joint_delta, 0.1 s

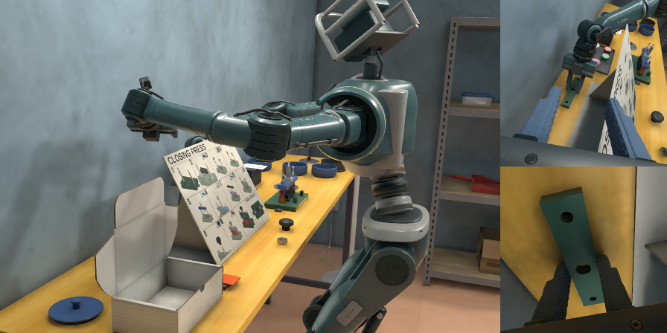R joints 81 3 -104 52 -73 59 -47, 555 53 18, 0 34 -94, -100 0 0, 30. L joints 92 73 -84 80 -29 76 -75, 495 316 312, 18 -89 -42, -98 -20 -1, 48. Torso joints 379. Base. Camera -153 1540 544, 31 -92 -22, -94 -33 3

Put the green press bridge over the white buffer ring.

R500500500500500500500470 L500500500499500500500500 B500500500
